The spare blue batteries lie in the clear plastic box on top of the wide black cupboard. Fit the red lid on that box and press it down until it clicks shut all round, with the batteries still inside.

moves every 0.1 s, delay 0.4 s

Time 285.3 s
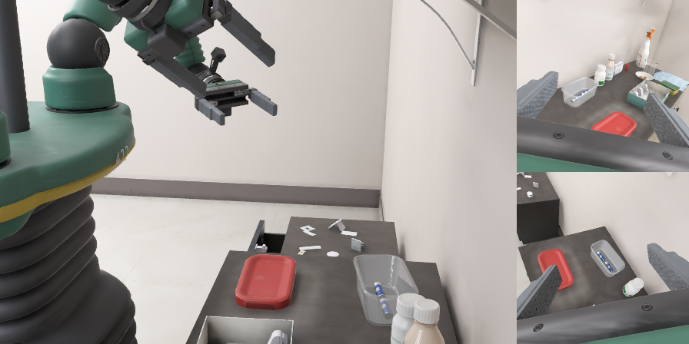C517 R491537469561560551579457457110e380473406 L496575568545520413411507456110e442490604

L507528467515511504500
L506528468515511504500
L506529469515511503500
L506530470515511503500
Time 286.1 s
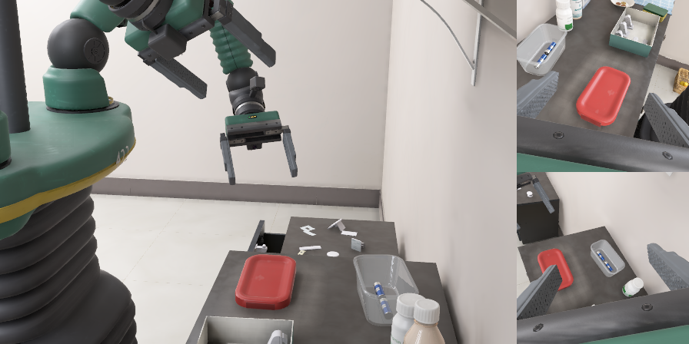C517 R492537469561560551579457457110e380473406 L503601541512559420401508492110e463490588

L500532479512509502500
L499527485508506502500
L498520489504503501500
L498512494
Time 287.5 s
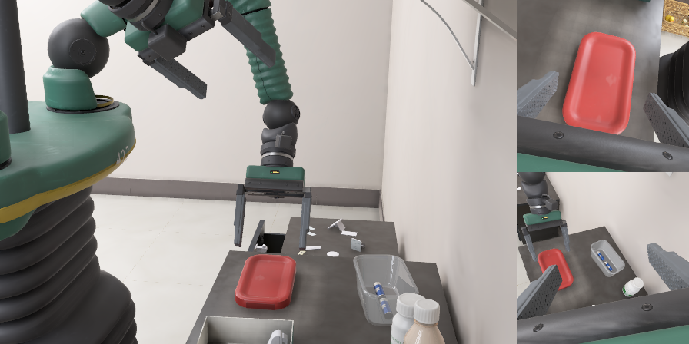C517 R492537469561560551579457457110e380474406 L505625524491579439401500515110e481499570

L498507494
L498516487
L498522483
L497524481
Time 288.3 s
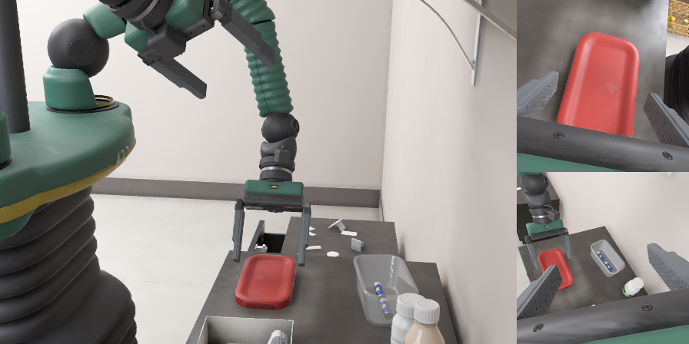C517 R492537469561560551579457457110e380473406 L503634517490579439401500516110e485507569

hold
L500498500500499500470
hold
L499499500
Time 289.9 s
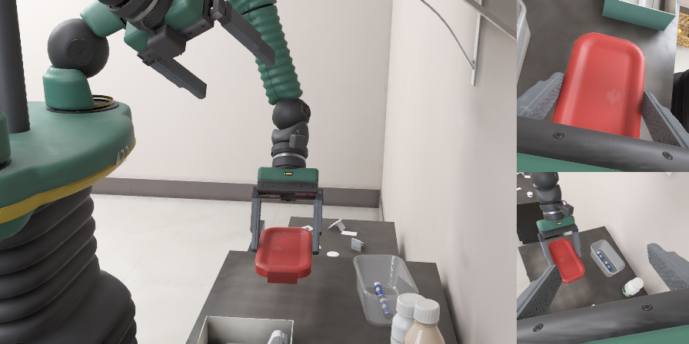C517 R491537469561560551579457457110e380474406 L515619510495577437400500508097e483497563

L509495497499498499500
L502497500
hold
hold
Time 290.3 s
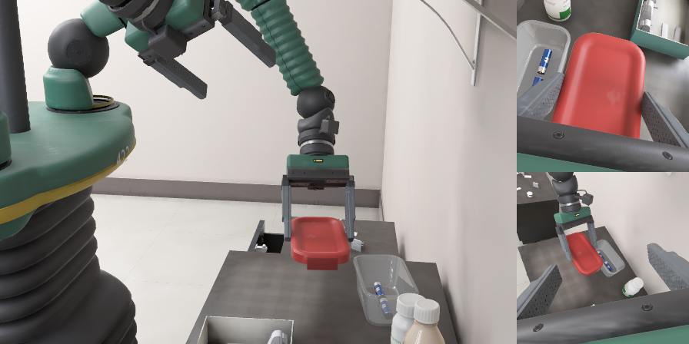C517 R492537469561560551579457457110e380473406 L527614506499576435400499501097e484498559

L511500496
L525501490500501500500
L537501485
L543503484
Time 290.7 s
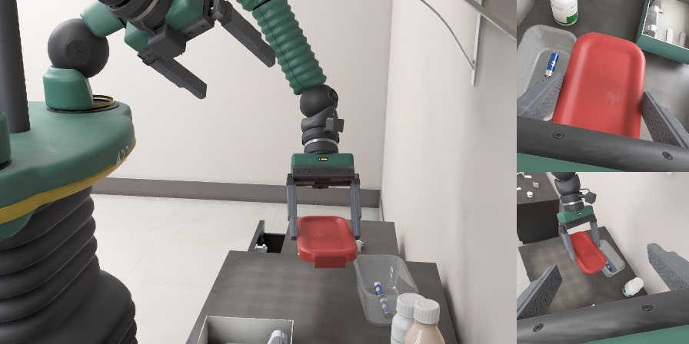C517 R492537469561560551579457457110e380474406 L528613506500575434400500500097e484498560

L540509485
L532515488
L519517493
L508515497
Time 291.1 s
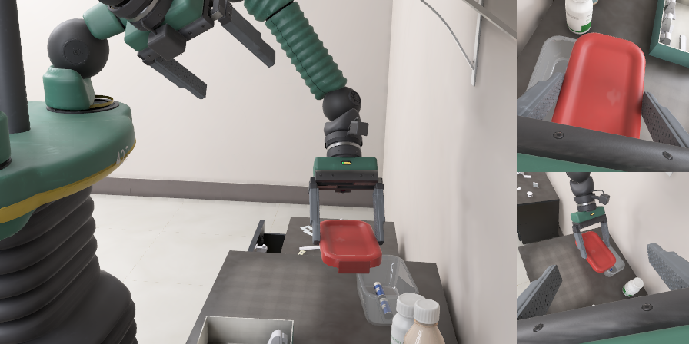C517 R492537469561560551579457457110e380473406 L540614502498575434400499502097e487504555

L502509497
L499502495499500499500
L498501496499500495500
L498502499500500491500
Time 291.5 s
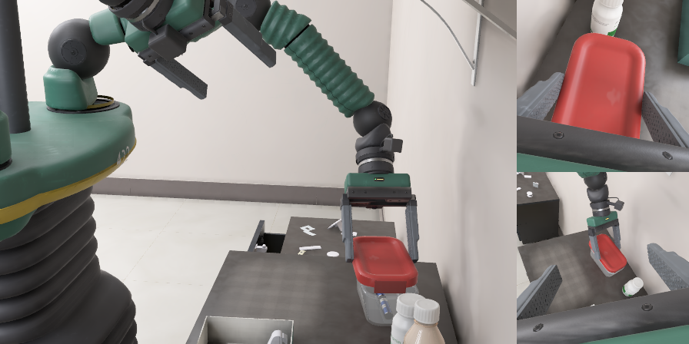C517 R492537469561560551579457457110e380474406 L552622497499575434400500501097e493520549

L500501501500500492500
L502499501500500497500
L504500501500500502500
L503501500500500506500
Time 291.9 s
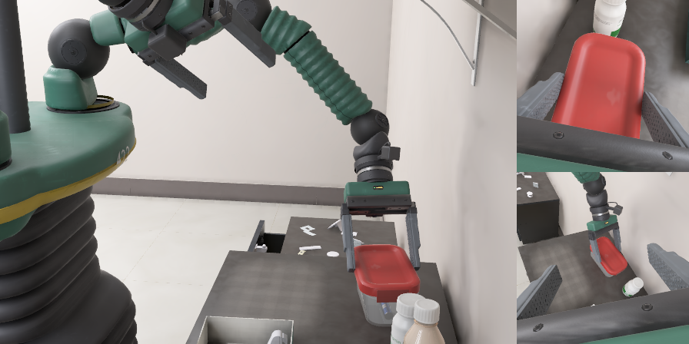C517 R492537469561560551579457457110e380474406 L552624496504575434400507501097e493519551

L502502500500500506500
L501501500500500505500
L499502501500500503500
L498502501
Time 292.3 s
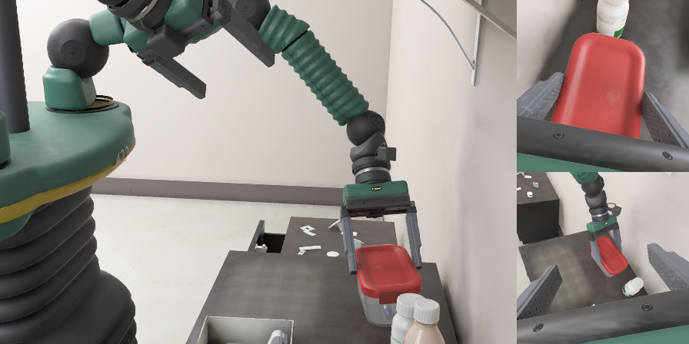C517 R492537469561560551579457457110e380474406 L553624496503575434400505501097e493521550

hold
hold
hold
L499499500
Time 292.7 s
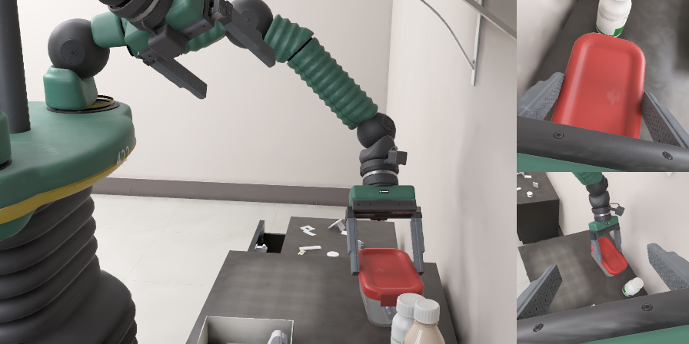C517 R492537469561560551579457457110e380474406 L554626496499575434400500501097e494524548

L499501500
L499504501
L499506501500500500500
L499508501
L499510501
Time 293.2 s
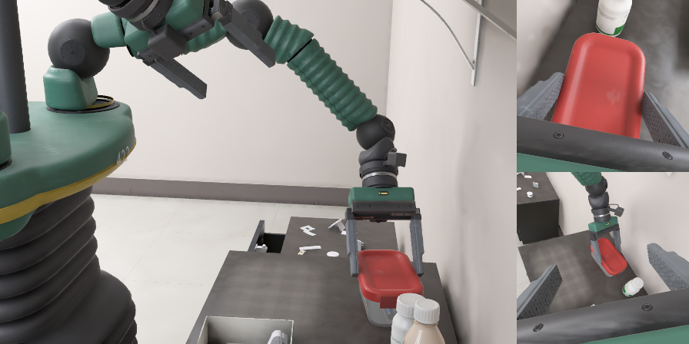C517 R492537469561560551579457457110e380474406 L554626496499575434400500501097e494525548

L499511501
hold
L499511501
L499512501
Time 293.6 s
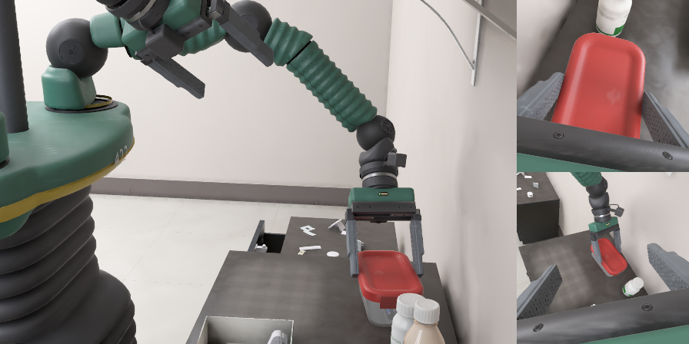C517 R491537469561560551579457457110e380473406 L554626496499574433400500501097e494527549

hold
hold
hold
L500500501501500500500
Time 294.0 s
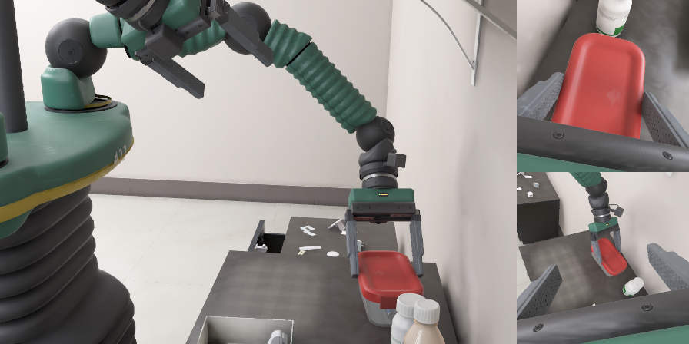C517 R491537469561560551579457457110e380473406 L554627496499574433400500501097e494527549

L499499501
L499495500501500500500
L498491500
L498490500
hold
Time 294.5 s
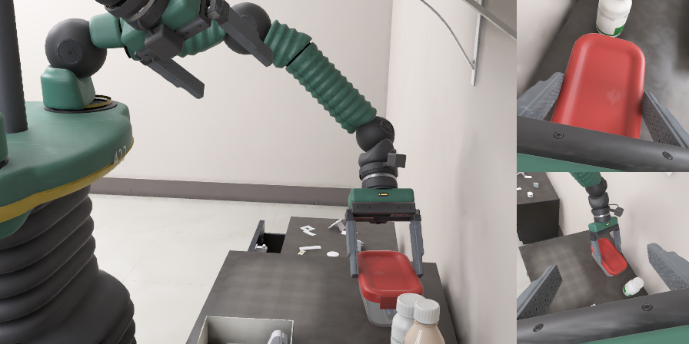C517 R491537469561560551579457457110e380474406 L554627496499574433400500501097e494526549

hold
hold
L500501501
L499503501
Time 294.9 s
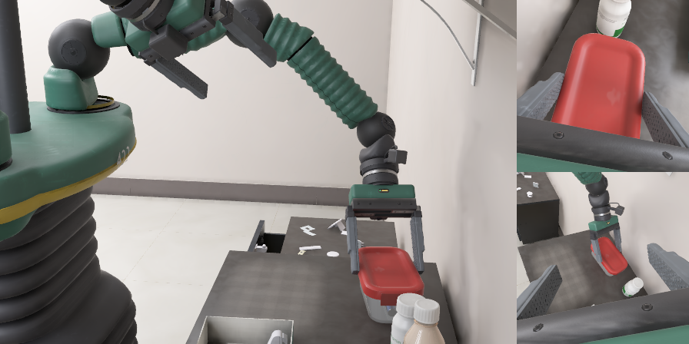C517 R492537469561560551579457457110e380474406 L554624496499575434400500501097e494523549

L498503500
L499502500500500500513
hold
hold
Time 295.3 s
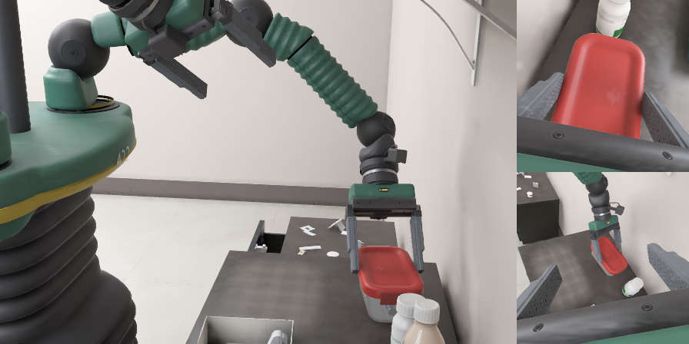C517 R492537469561560551579457457110e380474406 L554625496499575434400500501097e494525549

hold
L499496501
L499487505
L498476510
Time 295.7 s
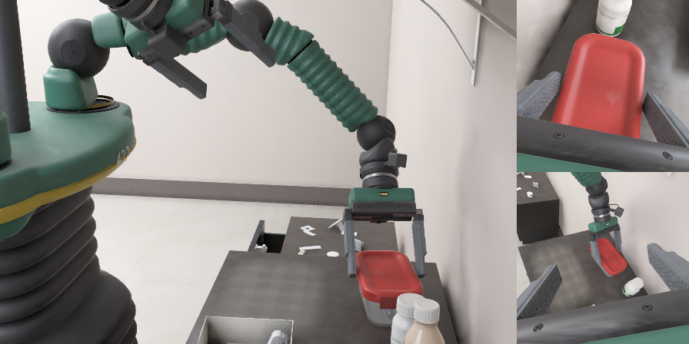C517 R492537469561560551579457457110e380474406 L554626496499575434400500501110e494525548

L492467517
L486462523
L480463528
L476467528
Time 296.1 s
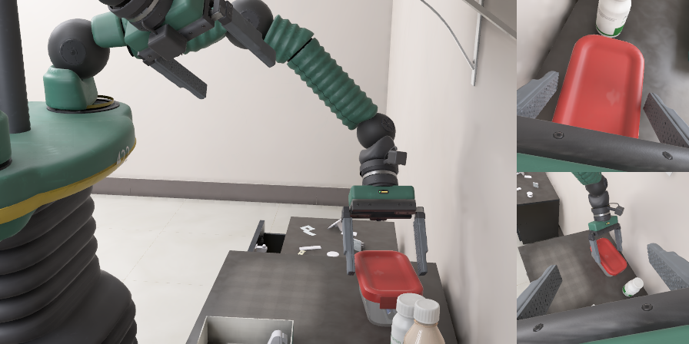C517 R492537469561560551579457457110e380474406 L554623497499575434400500501110e493521550

L477473525
L482479519
L490488511
hold
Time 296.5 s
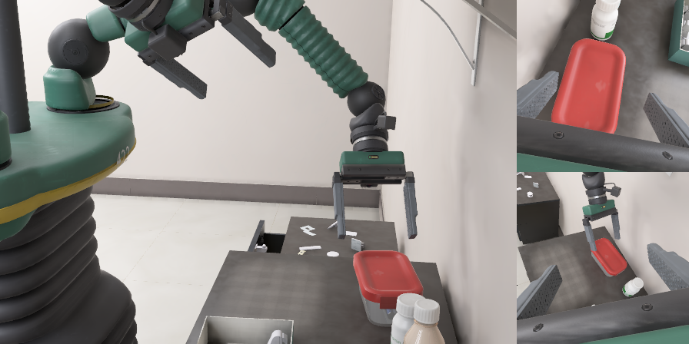C517 R492537469561560551579457457110e380474406 L548608507500575434400500501110e487504557

hold
L499499499
hold
hold
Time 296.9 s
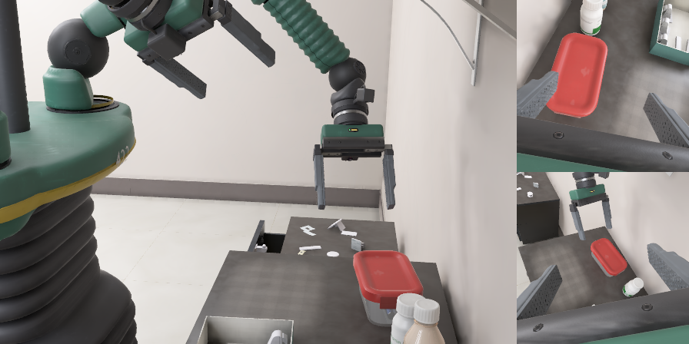C517 R491537469561560551579457457110e380474406 L542602514500575434400500501110e484498559

hold
hold
hold
hold
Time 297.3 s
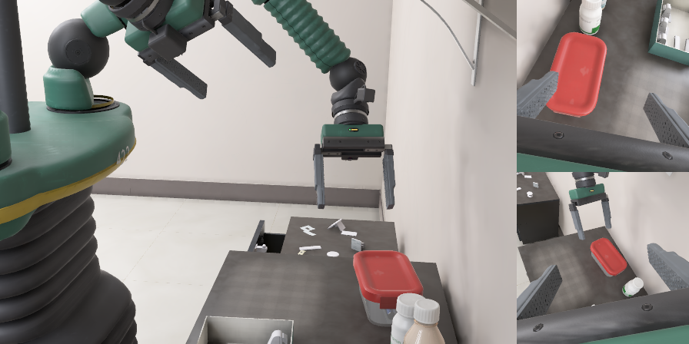C517 R492537469561560551579457457110e380474406 L542602514499575434400500501110e484498559

hold
hold
hold
hold
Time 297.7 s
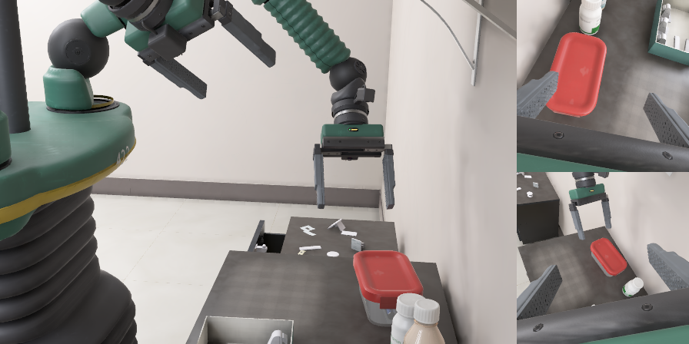C517 R492537469561560551579457457110e380474406 L542602514499575434400500501110e484498559

hold
hold
hold
hold
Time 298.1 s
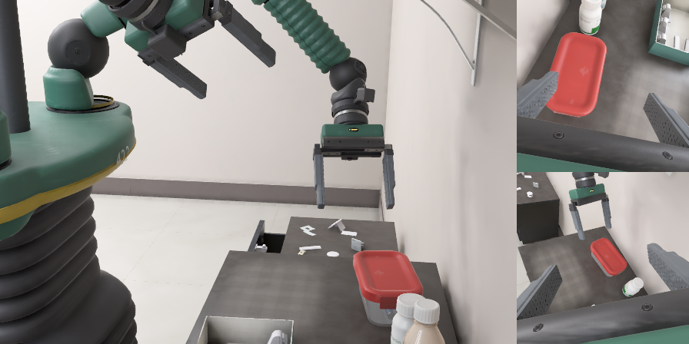C517 R492537469561560551579457457110e380474406 L542602514499575434400500501110e484498559

done
